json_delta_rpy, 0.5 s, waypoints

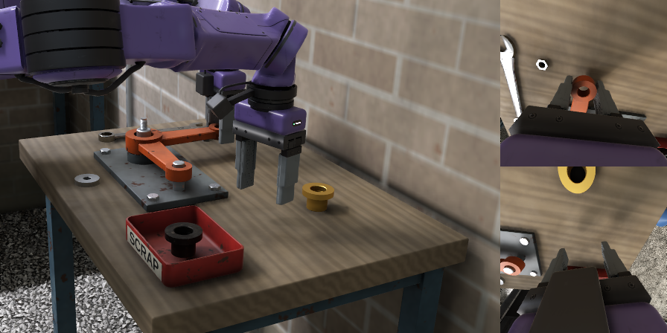R 544 -320 64, -1 -1 -100, 38 -93 0, 66. L 607 -13 44, 0 1 -100, 7 -100 -1, 42. Base. Camera 103 -1148 450, 42 84 -35, 90 -43 5

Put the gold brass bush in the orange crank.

{"right": {"position": {"x": 107.9, "y": 32.9, "z": -7.8}, "rotation": {"roll": 0.4, "pitch": -0.8, "yaw": 1.7}}, "left": {"position": {"x": -0.6, "y": -0.3, "z": 1.8}, "rotation": {"roll": -0.4, "pitch": 0.0, "yaw": 0.1}, "grip": 0.33}, "base": {"forward": 0.1, "left": 0.0, "turn_left": 0.0}}
